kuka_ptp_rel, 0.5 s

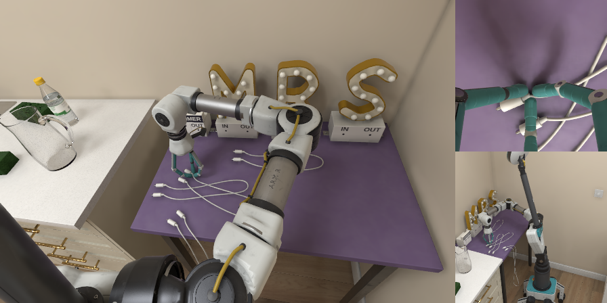R joints 111 32 -94 98 -84 89 65, 552 -45 10, 0 0 -100, -100 -1 0, 6, tips 0 -11 198, 8 4 197, -8 4 197. Torso joints 177. Base. Camera 6 -276 696, 68 11 -72, 2 -99 -13

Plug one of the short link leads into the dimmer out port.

PTP_REL {A1 2.54, A2 -0.24, A3 1.85, A4 -0.77, A5 2.55, A6 2.96, A7 -0.24}
GRIP(4.1)
SET_thumb({thumb_x 0.0, thumb_y 0.5, thumb_z 0.3})
SET_index({index_x 2.5, index_y 1.2, index_z 1.9})
SET_middle({middle_x -1.9, middle_y 1.8, middle_z 1.0})
